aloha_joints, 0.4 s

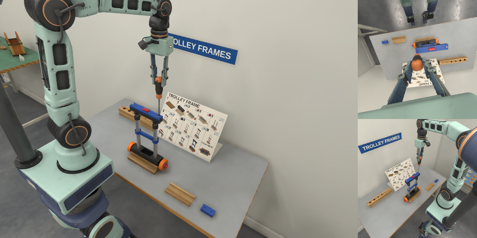R joints 11 1 -1 99 0 80 162, 411 -83 547, 0 0 -100, -11 99 -1, 31. Torso joints 436. Base. Camera -261 -598 974, 69 41 -60, 55 -83 6
[0.191, 0.009, -0.021, 1.725, -0.003, 1.403, 2.822, 0.22, 0.436, 0.000, 0.000, 0.000]

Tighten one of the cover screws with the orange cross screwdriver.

[0.192, 0.009, -0.022, 1.707, -0.001, 1.421, 2.748, 0.15, 0.436, 0.000, 0.000, 0.000]
